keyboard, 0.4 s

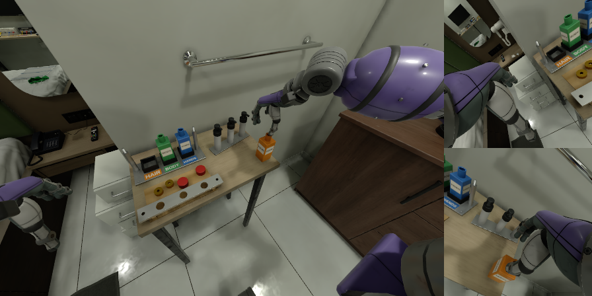R 140 296 403, 0 100 0, -49 0 87, 56, tips 15 11 124, 24 82 126, 7 82 126, -10 40 66. L -333 309 118, 0 100 0, 49 0 -87, 96, tips 15 12 123, 21 -106 124, 4 -106 125, -13 -107 122. Base. Head -29 45. Camera 450, 0 70 71, 100 0 0

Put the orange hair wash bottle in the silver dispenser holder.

R> d17 f9 s1
